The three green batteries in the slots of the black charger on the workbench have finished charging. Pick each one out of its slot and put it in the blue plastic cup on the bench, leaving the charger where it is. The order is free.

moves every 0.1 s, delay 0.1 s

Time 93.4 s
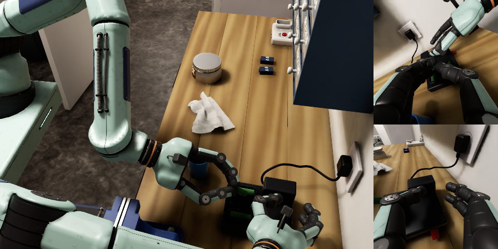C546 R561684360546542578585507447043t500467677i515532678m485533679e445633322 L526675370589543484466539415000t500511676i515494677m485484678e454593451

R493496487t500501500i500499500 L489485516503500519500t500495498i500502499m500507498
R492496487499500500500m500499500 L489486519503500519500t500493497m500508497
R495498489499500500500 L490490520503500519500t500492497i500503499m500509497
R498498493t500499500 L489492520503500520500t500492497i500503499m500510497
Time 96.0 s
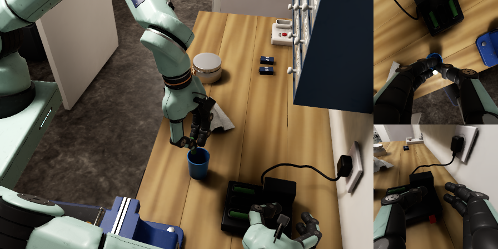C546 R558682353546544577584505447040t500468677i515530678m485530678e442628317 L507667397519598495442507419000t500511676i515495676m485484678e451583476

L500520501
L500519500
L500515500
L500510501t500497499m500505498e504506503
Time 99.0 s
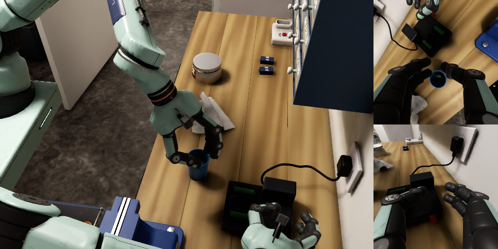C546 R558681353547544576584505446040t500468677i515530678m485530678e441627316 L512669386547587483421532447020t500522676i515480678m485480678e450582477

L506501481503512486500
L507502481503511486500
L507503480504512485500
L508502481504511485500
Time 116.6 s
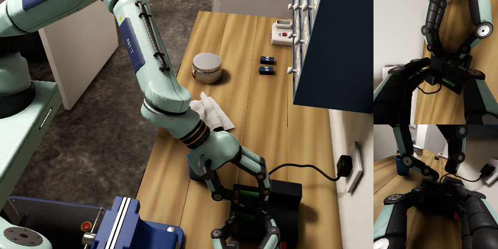C546 R536683351525527593595475482028t500474676i515524678m485524678e437637307 L538672361565570471425566491020t500522677i515480678m485479678e456593457

R510498495497508507500 L493501501492488497500t500499500i500501500m500502500
R513498496497510509500 L491502500489486496500t500497499i500502499m500502499
R515498498498512509500 L491503499488485496500t500494498i500505499m500505499
R515498500498513509500 L492504500488485496500t500500501i500500501m500500501
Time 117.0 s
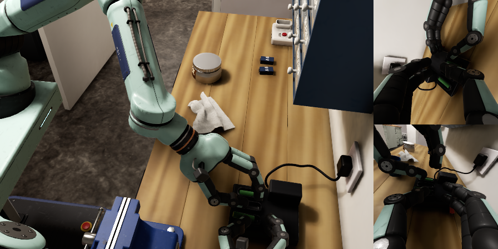C546 R541682348533534588594485470028t500474676i515524678m485524678e436631307 L535673362572564474431566470015t500519676i515482677m485482678e455592455

R515498501499513508500 L491505499487486496500t500502501i500499501m500499501
R515499502499513508500 L492506499486486496500
R515500503500514508500 L493506499486486495500
R515499504500514507500 L493506498486487495500
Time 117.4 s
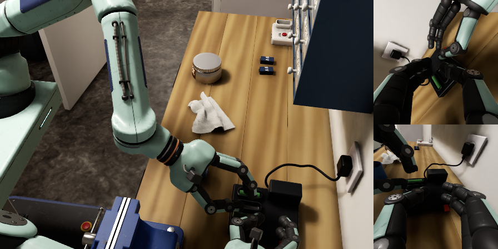C546 R548682349545540580588496453028t500474676i515524678m485524678e435624307 L532674362581554478444561444015t500520677i515482678m485482678e455593452

R515500505501514507500 L493506498486488495500
R517500507501513506500 L494507498485488494500
R524503512501509504500 L494508498485489494500
R531504516 L495509497486490494500
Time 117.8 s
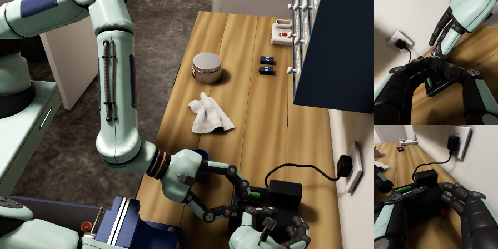C546 R555682352555543572578505437028t500474676i515524678m485524678e435617310 L529677361588543483460551423016t500520677i515482678m485482678e455597447

R527506516 L498513495491494496500
R518505514 L500516494
R508503507 L500511496499499500500
L500504498
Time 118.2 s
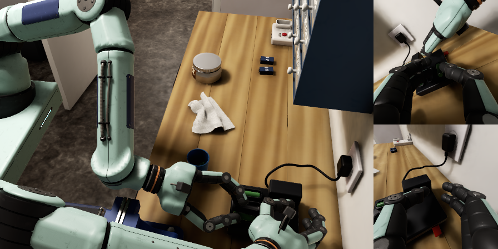C546 R565684358556544571577505436028t500474676i515524678m485524678e442626319 L529682359591538485469543416016t500520677i515482678m485482678e456603441

L500500500500500500500
R500499500
hold
hold
L501503501499504501500
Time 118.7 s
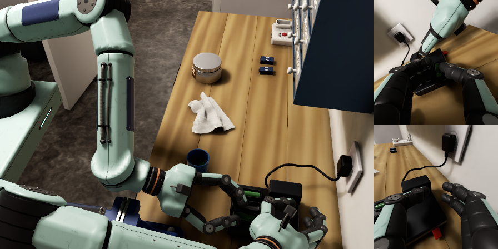C546 R565684358556543571577505436028t500474676i515524678m485524678e443626320 L529683359592538485469543415016t500520677i515482678m485482678e456604440

L500506502499506502500
L500508503499505502500
L500508500
L500507499
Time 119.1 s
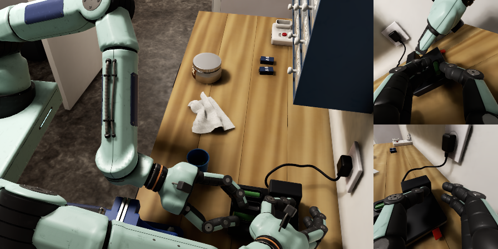C546 R565684358556543571577505436028t500474676i515524678m485524678e443626320 L529685359590539479463541417016t500520677i515482678m485482678e458605444

L500504500t500498500i500502500m500502500
L500502500t500495500i500505500m500506500
hold
L499501499t500495500i500505500m500501500
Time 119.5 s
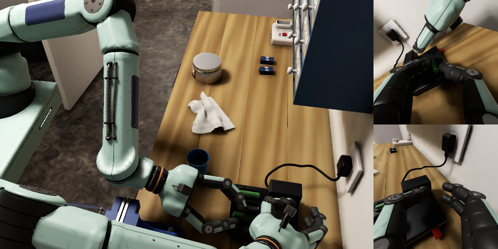C546 R565684358556543571577505436028t500474676i515524678m485524678e443626320 L529687359590539479462541417012t500518677i515484678m485483679e459606444

L500501499t500494500i500505500
L500501499t500494500i500505500
Lt500493499i500506500m500502499
Lt500496498i500501499m500505498
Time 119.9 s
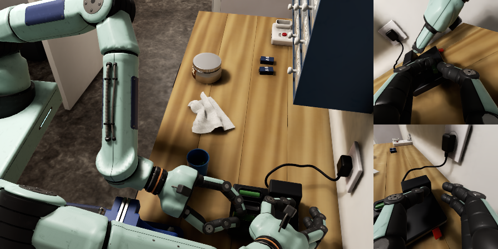C546 R565684358556543571577505436028t500474676i515524678m485524678e443626320 L529687358589539479462541417006t500514678i515490678m485481679e459606444

L501500500t500493496i500503498m500508497
R500500500 L501499500t500490495i500505497m500512496
L500498500t500489495i500507497m500512496
L500497500t500494498i500502499m500509497
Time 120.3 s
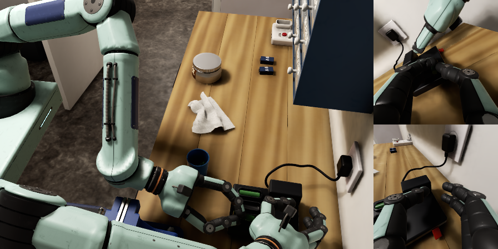C546 R565684358556543571577505436028t500474676i515524678m485524678e443626320 L529687358590539479462541417000t500510676i515494676m485483679e459606444

L500496499t500498499i500498501m500507498
L501495499t500497499i500498501
L501494500t500495498i500499500m500508497
Lt500493497i500501499
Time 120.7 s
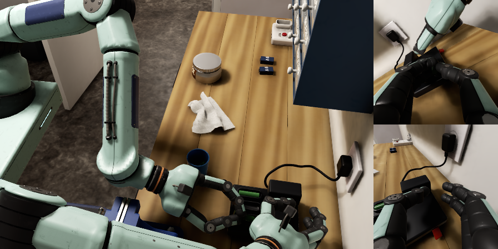C546 R565684358556543571577505436028t500474676i515524678m485524678e443626320 L529686358589540479462541417000t500511676i515494676m485483679e458606444

Lt500492497i500502499m500509497
Lt500491496i500503499m500510496
Lt500491496i500503499m500511496
L499498500i500503499
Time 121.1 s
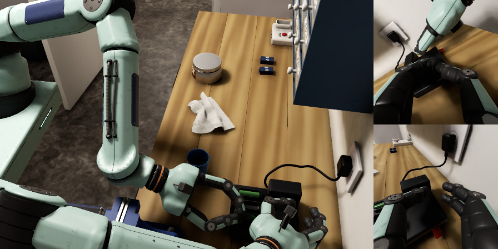C546 R565684358556543571577505436028t500474676i515524678m485524678e443626320 L529685358589540479462541417000t500510676i515496676m485483679e458605444

L499495500t500490496i500503499
L499492500m500512496
L499490500
L499489500
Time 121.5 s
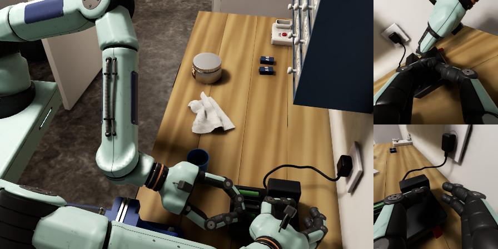C546 R565684358556543571577505436028t500474676i515524678m485524678e443626320 L529683358589539479462541417000t500510676i515496675m485483679e458604445

L499492500
hold
hold
hold
hold
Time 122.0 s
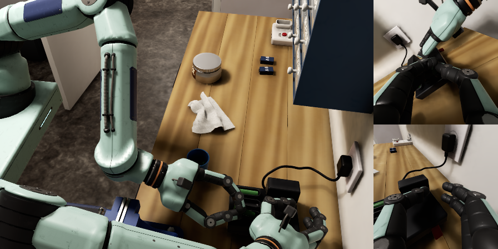C546 R565684358556543571577505436028t500474676i515524678m485524678e443626320 L529681358589540479462541417000t500510676i515496675m485483679e457602445

hold
L500499501
hold
hold
L500499500
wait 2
R499501498 L500502500
R498502496 L500505500
R498505496500499500500 L500506500
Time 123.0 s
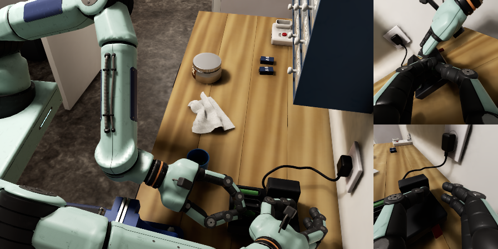C546 R565685357556543571577505436028t500474676i515524678m485524678e443626320 L529681358589540479462541417000t500510676i515496675m485483679e458603445

R499507499 L500506500
R499509501 L500505501
R499510501 L500504501
R499509501 L500502500
